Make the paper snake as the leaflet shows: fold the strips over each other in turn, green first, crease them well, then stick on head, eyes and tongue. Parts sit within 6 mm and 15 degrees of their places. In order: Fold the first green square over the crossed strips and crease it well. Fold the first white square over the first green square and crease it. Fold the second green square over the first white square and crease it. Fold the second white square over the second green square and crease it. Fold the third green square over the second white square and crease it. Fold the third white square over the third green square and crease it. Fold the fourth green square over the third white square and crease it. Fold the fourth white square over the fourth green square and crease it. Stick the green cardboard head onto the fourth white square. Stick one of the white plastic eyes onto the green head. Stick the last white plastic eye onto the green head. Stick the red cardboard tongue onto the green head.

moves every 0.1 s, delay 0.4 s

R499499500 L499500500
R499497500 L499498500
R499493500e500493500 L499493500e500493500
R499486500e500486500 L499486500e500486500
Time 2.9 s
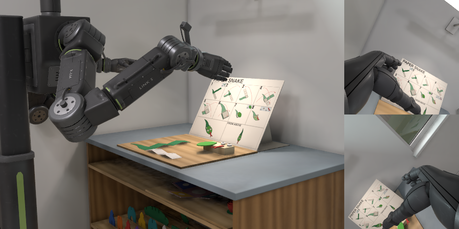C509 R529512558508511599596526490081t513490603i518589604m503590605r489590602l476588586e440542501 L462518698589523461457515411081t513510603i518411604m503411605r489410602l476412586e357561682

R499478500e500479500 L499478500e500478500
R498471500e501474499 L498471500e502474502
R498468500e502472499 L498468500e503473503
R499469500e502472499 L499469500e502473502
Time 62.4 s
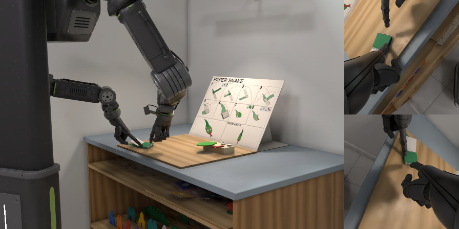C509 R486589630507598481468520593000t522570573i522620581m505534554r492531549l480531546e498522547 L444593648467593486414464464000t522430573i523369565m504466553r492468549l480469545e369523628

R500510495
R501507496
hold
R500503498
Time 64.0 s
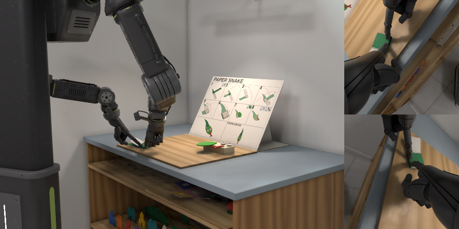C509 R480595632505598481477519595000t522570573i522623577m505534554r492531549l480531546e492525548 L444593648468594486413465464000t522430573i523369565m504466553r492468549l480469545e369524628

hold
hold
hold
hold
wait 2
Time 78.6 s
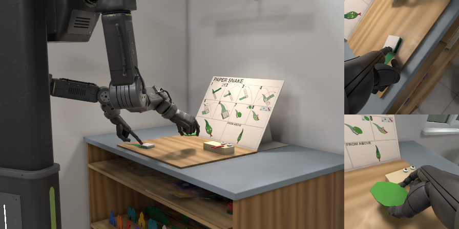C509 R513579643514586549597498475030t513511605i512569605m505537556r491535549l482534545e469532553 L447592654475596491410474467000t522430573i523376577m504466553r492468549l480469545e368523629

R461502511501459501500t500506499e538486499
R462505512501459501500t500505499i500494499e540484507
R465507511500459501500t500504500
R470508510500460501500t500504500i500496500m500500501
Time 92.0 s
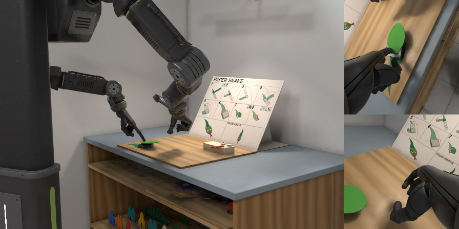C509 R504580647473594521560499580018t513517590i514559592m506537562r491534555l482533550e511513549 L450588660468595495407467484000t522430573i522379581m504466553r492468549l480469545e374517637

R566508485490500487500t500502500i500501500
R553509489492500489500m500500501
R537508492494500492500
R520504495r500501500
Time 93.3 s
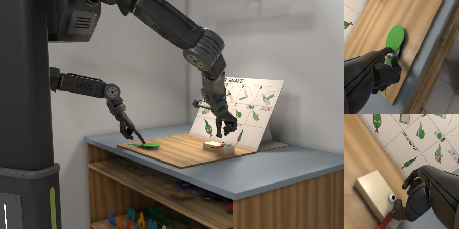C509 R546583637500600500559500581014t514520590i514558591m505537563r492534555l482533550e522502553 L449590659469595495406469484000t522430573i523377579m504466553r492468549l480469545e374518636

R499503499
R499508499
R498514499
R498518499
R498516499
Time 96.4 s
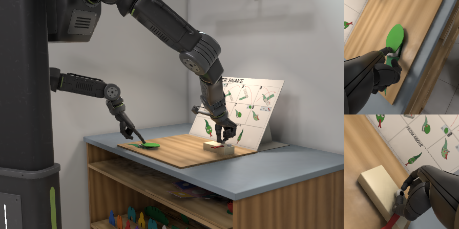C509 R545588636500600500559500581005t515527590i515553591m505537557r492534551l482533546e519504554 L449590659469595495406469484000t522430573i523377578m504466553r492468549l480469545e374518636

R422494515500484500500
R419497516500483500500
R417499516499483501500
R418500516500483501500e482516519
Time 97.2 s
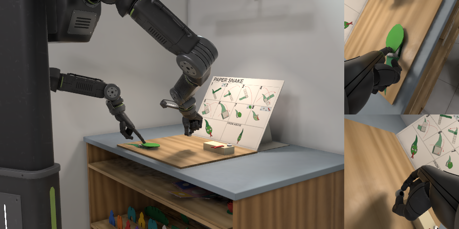C509 R511582644500600500537500593005t515527590i515553591m505537554r492535549l482535544e516508555 L449590659469595495406469484000t522430573i522377578m504466553r492468549l480469545e374518636

R458512508500489501500
R474508504500493500500
R487504502500496500500
hold
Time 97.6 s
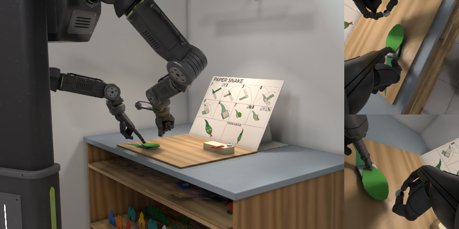C509 R486585650501600500517500599005t515527590i515553591m505537554r492535549l482535544e509513562 L449590659469595495406469484000t522430573i523377578m504466553r492468549l480469545e374518636

hold
hold
R500502499
R501506499
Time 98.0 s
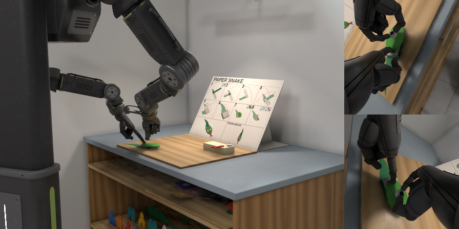C509 R474588653500600500507500600005t515527590i515553591m505537554r492535549l482535544e504516567 L449590659469595495406469484000t522430573i523377578m504466553r492468549l480469545e374518636

R501511499
R500513499
R499512499
R499509500
hold
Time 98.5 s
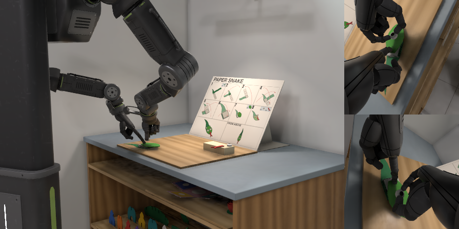C509 R474589653500600500506500600005t515527590i515553591m505537554r492535549l482535544e504517567 L449590659469595495406469484000t522430573i523377578m504466553r492468549l480469545e374518636

hold
hold
hold
R500500500
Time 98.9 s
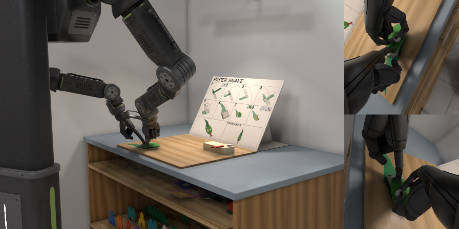C509 R474593653500600500506500600005t515527590i515553591m505537554r492535549l482535544e502518567 L449590659469595495406469484000t522430573i523377578m504466553r492468549l480469545e374518636

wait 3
Rt500502500
Rt500501500i500499500
Rt500499500i500501500
Rt500498500i500502500
R499500499t500497501i500503500
Rt500496502i500503500
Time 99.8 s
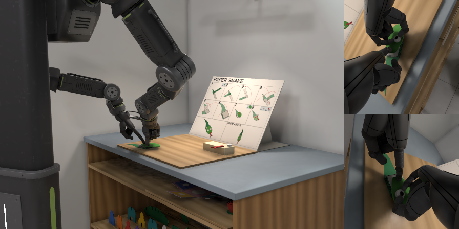C509 R474593653500600500506500600005t515527590i515553591m505537554r492535549l482535544e502518568 L449590659469595495406469484000t522430573i522377578m504466553r492468549l480469545e374518636

Rt500496500m500500502r500500502l500500501
Ri499502501m500500505r500500503l500498502
Rm500499506r500500503l500499502
Rt500499500m500500505r500500503
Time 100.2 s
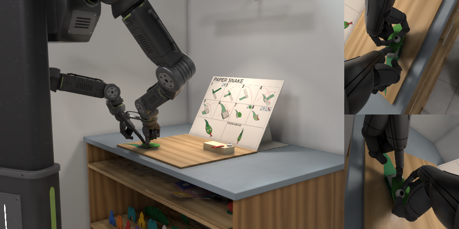C509 R475593653500600499506501600009t515525590i515555591m505537554r492535549l482535544e502518568 L449590659469595495406469484000t522430573i522377578m504466553r492468549l480469545e374518636

R500498499m500500503l501499502
R500494499m500500502l501498503
R500489499r500500501l500499502
R500483499l500500501
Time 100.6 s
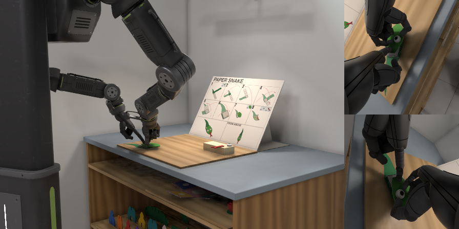C509 R474593653500600500506500600013t514521590i514558592m505536559r492535552l482534546e502518567 L449590659469595495406469484000t522430573i522377578m504466553r492468549l480469545e374518636

R503481499r500499501l500500501
R511483497l500500501
R525485493500499500500
R546484486r500499501l500501501
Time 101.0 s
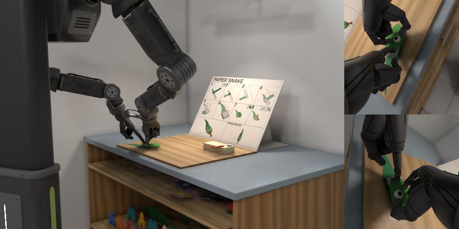C509 R475591653500600500506500600013t514521590i514558592m505536562r492535554l482532548e503517567 L449590659469595495406469484000t522430573i522377578m504466553r492468549l480469545e374518636

R565482481500498500500
R576483478500498500500
R579485478500498500500e539458481
R579489478500498500500
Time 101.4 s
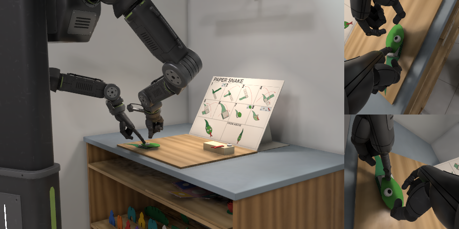C509 R480585651500600500506500600013t514521590i514558592m505536562r492534555l482532549e507515565 L449590659469595495406469484000t522430573i522377578m504466553r492468549l480469545e374518636

R580492478500498500500
R579496477500498500500
R578499477500498500500
R575503480e509483502
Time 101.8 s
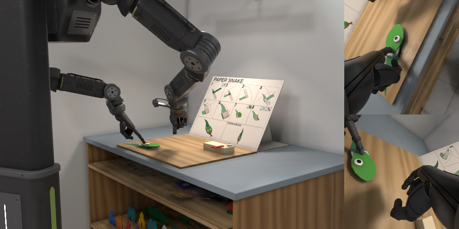C509 R504580644500600500503500600013t514521590i514558592m505536562r492533555l482533550e520504557 L449590659469595495406469484000t522430573i522377578m504466553r492468549l480469545e374518636

R571506482e498504499
R557507485501499500500e492516497
R540507488
R522505492
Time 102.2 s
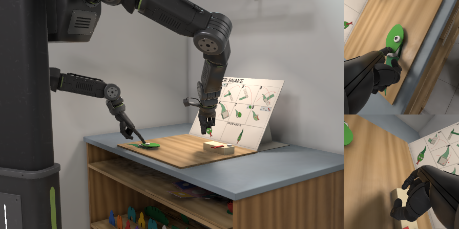C509 R530580636500600499500501600013t514521590i514558592m505536562r492533555l482533550e528491554 L449590659469595495406469484000t522430573i522377578m504466553r492468549l480469545e374518636

hold
hold
hold
hold
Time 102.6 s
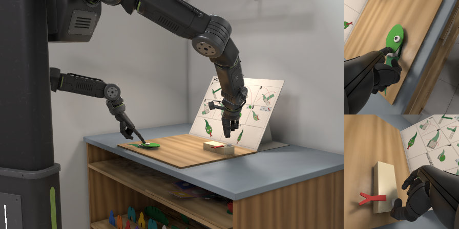C509 R549582631500600500499500600013t514521590i514558592m505536562r492533555l482533550e527493554 L449590659469595495406469484000t522430573i522377578m504466553r492468549l480469545e373518636

hold
R499499500
R499501500
R499504499
R499510498
R499516498
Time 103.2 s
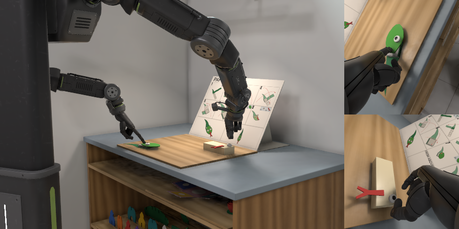C509 R551583630500600500499500600013t514521590i514558592m505536562r492533555l482533550e527494554 L449590659469595495406469484000t522430573i522377578m504466553r492468549l480469545e373518636

R499517499
R499515500
R499510500
hold
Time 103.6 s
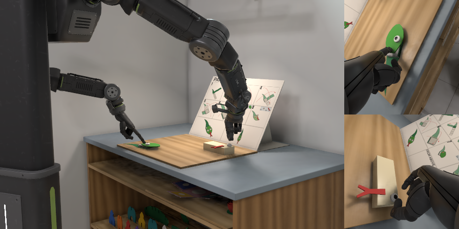C509 R551584630500600500499500600013t514521590i514558592m505536562r492533555l482533550e526495555 L449590659469595495406469484000t522430573i522377578m504466553r492468549l480469545e373518636

R498501499
Ri500501500
hold
hold
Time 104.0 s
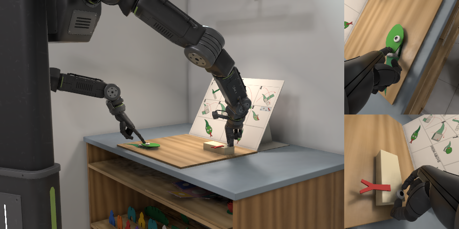C509 R551590630500600500499500600013t514521590i514558592m505536562r492533555l482533550e522500557 L449590659469595495406469484000t522430573i522377578m504466553r492468549l480469545e373518636

Rt500502500i500498500
Rt500504500i501495500
hold
Rt500503500i500495500
Ri500495500
Rt500502500i500500501
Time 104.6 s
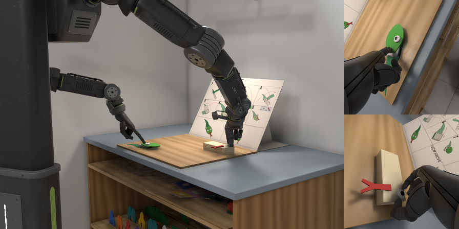C509 R551590630500600500499500600013t514521590i514558591m505536562r492533555l482533550e522500557 L449590659469595495406469484000t522430573i522377578m504466553r492468549l480469545e373518636

Rt500502500i500501500
Rt500499500i500498499
Rt500501499i501495498m500500499r500501499l500500499
Rt500502499m500500497r500500497l500500498
hold
